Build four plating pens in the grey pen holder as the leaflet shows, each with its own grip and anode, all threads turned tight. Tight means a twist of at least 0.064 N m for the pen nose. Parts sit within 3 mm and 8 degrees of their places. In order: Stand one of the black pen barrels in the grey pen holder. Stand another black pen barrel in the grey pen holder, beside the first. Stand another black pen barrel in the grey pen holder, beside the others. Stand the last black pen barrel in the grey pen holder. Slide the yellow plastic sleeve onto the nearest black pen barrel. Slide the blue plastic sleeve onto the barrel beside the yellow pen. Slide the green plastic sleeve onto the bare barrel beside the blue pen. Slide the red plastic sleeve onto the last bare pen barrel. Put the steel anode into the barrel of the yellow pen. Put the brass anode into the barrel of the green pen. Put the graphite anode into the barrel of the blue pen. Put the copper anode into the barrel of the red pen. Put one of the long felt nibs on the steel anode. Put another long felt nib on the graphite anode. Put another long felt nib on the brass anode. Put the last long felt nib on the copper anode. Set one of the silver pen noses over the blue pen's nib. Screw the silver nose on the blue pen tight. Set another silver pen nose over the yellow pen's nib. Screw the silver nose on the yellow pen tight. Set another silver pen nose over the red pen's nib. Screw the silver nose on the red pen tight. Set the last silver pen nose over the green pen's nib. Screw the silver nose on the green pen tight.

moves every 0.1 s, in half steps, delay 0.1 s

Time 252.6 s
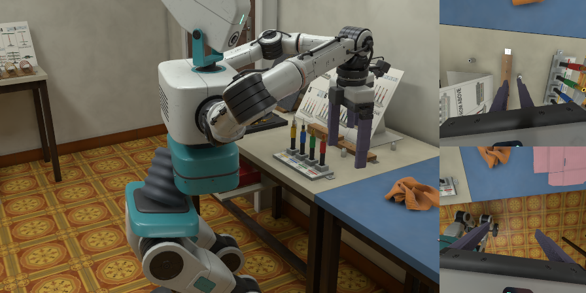C523 R573620525500600500526500403128e514571482 L612653656499600500428499431024e541585684

L527560506
L517544504
L506524501
hold
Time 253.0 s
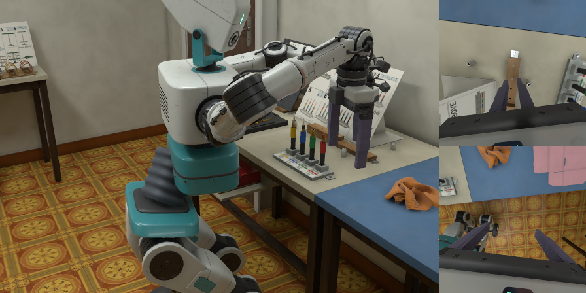C523 R573620525500600500526500403128e514571482 L616664657500600500428500431024e545594679

hold
hold
hold
L500518500500498500491
L500534502
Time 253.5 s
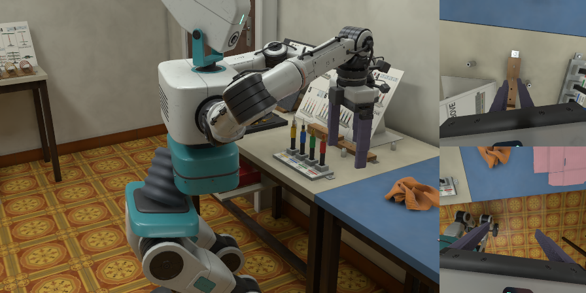C523 R573620525500600500526500403128e514571482 L616665657500600500428500431024e545595679

L500540502
L500532500
L500518500
L500506500
